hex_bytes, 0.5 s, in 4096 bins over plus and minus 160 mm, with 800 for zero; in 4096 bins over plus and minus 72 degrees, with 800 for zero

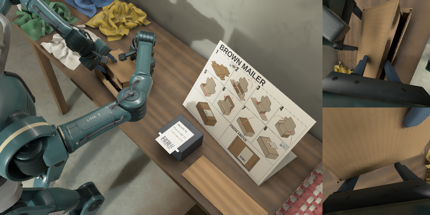R -89 1042 947, -15 96 22, -58 -27 77, 100. L -209 991 918, 39 88 28, -70 48 -53, 47. Base. Camera 1094, 0 81 58, 100 0 0

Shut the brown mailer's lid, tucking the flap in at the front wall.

8008008008008008001847FF86C80B6DB7FB7FA82D800800800
